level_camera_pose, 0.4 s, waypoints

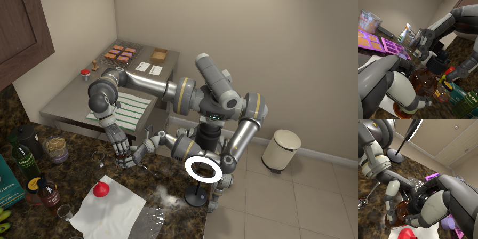R -165 757 620, -1 100 0, 74 1 -68, 39, tips 12 13 105, 18 65 106, 3 65 105, -10 65 102, -23 68 92. L -174 813 614, -98 21 -4, -3 4 100, 41, tips 12 -10 104, 18 -63 105, 3 -65 106, -10 -65 102, -23 -61 91. Camera 969, 7 68 73, 100 -10 0
R459689405499600500574501432039t500500500i500500500m500500500r500500500l500500500 L457703404402521496497504600041t500500500i500500500m500500500r500500500l500500500

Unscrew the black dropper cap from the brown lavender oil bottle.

R459689404500600500503500400039 L457703404402521496497504600026t504453481i499524493m501515496r500505499l500503500
